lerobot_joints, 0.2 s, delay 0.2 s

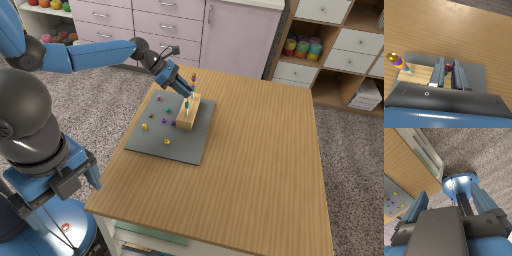R joints -35 38 77 0 -115 35, 533 106 344, 0 0 -100, 0 -100 0, 94. L joints 69 6 79 44 -52 118, 377 654 169, 71 33 -62, 43 -90 0, 19. Torso joints 845. Base. Camera 809 43 771, -37 58 -73, 80 60 7
{"right_j1.pos": -35.4, "right_j2.pos": 38.0, "right_j3.pos": 77.3, "right_j4.pos": 0.0, "right_j5.pos": -115.2, "right_j6.pos": 35.4, "right_grip.pos": 100, "left_j1.pos": 69.3, "left_j2.pos": 6.3, "left_j3.pos": 78.6, "left_j4.pos": 44.3, "left_j5.pos": -51.9, "left_j6.pos": 118.2, "left_grip.pos": 20, "t1.pos": 845.0, "forward.pos": 0.0, "left.pos": 0.0, "turn_left.pos": 0.0}

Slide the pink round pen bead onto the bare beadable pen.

{"right_j1.pos": -35.4, "right_j2.pos": 37.9, "right_j3.pos": 77.4, "right_j4.pos": 0.0, "right_j5.pos": -115.2, "right_j6.pos": 35.4, "right_grip.pos": 100, "left_j1.pos": 69.3, "left_j2.pos": 7.5, "left_j3.pos": 71.6, "left_j4.pos": 47.8, "left_j5.pos": -47.9, "left_j6.pos": 112.8, "left_grip.pos": 36, "t1.pos": 845.0, "forward.pos": 0.1, "left.pos": 0.0, "turn_left.pos": 0.0}
